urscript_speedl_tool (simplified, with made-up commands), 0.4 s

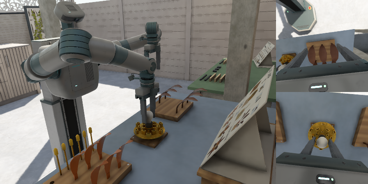R 27 466 901, 0 100 1, 62 0 78, 57. L 79 331 1295, 0 100 0, 54 0 84, 128. Base. Camera 578, -2 34 94, 100 5 0

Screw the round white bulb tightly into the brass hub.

right: speedl(in_tool([-0.001, 0.000, 0.000, 0.01, 0.01, -2.06]), a=5)
right: rq_move(142)
left: speedl(in_tool([0.000, 0.000, 0.000, 0.00, 0.00, 0.00]), a=5)
left: rq_move(0)
set_base([0.000, 0.000, 0.000])
